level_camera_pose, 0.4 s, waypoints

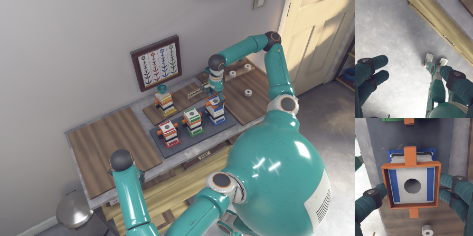R 111 971 912, 1 100 2, -46 -1 89, 66, tips 0 -44 145, 12 40 147, -12 40 147. L -231 936 422, 0 100 0, 40 0 92, 70, tips 0 45 145, 12 -43 147, -12 -43 147. Base. Camera 1117, -6 77 64, 100 8 0
R528743478501600502454499589066t500500500i500500500m500500500 L442734355500600500540500592070t500500500i500500500m500500500 B500500500

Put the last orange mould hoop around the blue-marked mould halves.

R528750478501600502454499589051t500527495i500479497m500479497 L442734355500600500540500592071t500501500
